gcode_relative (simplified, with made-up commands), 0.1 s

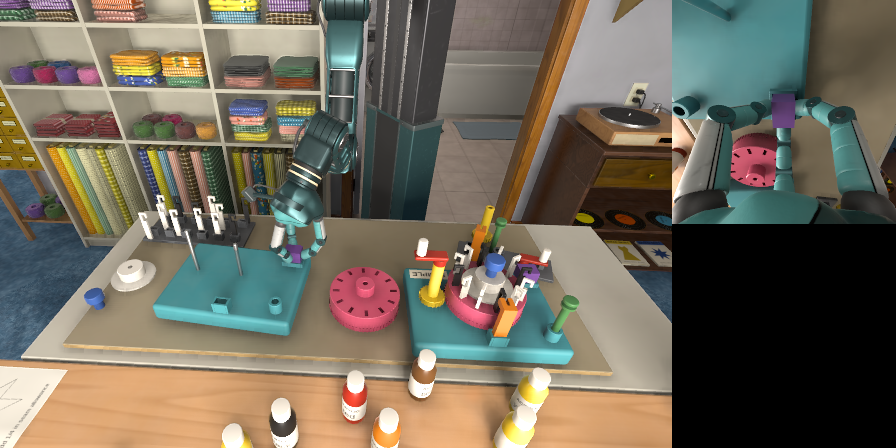R 368 305 78, 7 -4 -100, -93 -36 -5, 22, tips 0 -21 151, 17 10 151, -14 8 150. Base. Camera 570 830 559, -39 -70 -59, -87 49 0

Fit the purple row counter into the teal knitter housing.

G91 G1 X0.1 Y-0.2 Z-1.0 A0.0 B0.0 C0.0 S6.4
M100 (thumb) 0.0 1.5 -1.5
M100 (index) -1.5 -1.0 -2.0
M100 (middle) 1.0 -0.5 -2.1
